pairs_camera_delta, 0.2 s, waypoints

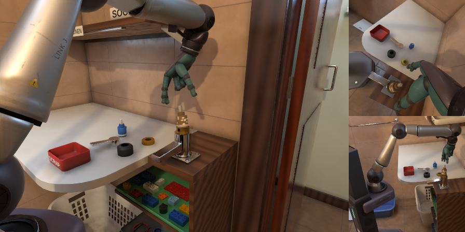R 13 -61 660, 14 99 -4, -74 13 66, 96, tips 15 -12 123, 24 106 124, 6 106 126, -10 40 66, -22 39 60. Base. Camera 327, -1 -96 -29

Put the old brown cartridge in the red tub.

position x=+1 y=+13 z=-1 rotation rx=+0.1 ry=-0.1 rz=+0.2 grip=-20 thumb thumb_x=+0 thumb_y=+17 thumb_z=+1 index index_x=+0 index_y=-16 index_z=+1 middle middle_x=+0 middle_y=-12 middle_z=-1 ring ring_x=+0 ring_y=+0 ring_z=+0 little little_x=+0 little_y=+0 little_z=+0 | base forward=+0 left=+0 turn_left=+0.0
